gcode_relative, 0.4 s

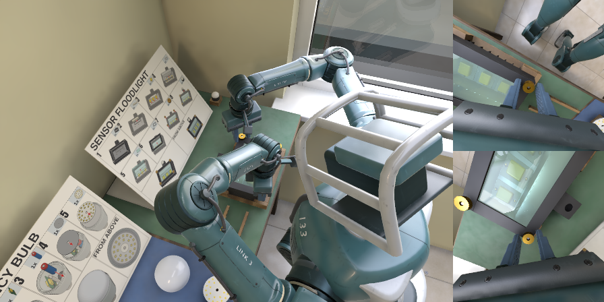R 434 -214 846, 0 0 -100, 56 83 0, 31. L 283 -73 845, 0 0 -100, -47 88 0, 30. Base. Camera 77 351 1721, 34 -46 -82, -84 -54 -5

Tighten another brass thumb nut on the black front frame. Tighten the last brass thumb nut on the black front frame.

T1 G91 G1 X0.2 Y0.3 Z0.4 A0.0 B0.0 C9.2 S12.6
T2 G91 G1 X0.0 Y0.0 Z0.0 A-0.1 B0.0 C9.2 S12.5
